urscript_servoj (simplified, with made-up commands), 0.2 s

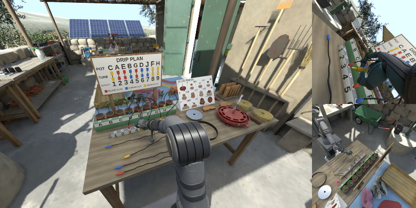R joints -8 14 -17 122 -70 -40 32, 544 48 971, 49 9 -87, 63 65 42, 1, tips 14 29 89, 23 47 91, 6 38 53. Torso joints 522. Base. Head -20 34. Camera 22 129 1513, 78 -28 -57, -34 -94 0
servoj([-0.1351, 0.2458, -0.2938, 2.1293, -1.2171, -0.6906, 0.5611])
rq_move(253)
set_thumb([0.014, 0.029, 0.089])
set_index([0.023, 0.047, 0.091])
set_middle([0.006, 0.038, 0.053])
set_torso([0.522])
set_base([0.000, 0.000, 0.0000])
set_head([-0.3457, 0.6014])

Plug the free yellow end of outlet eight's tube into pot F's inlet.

servoj([-0.0806, 0.2839, -0.3587, 2.1114, -1.0482, -0.7672, 0.1754])
rq_move(254)
set_thumb([0.017, 0.035, 0.088])
set_index([0.017, 0.040, 0.087])
set_base([0.000, 0.000, 0.0002])
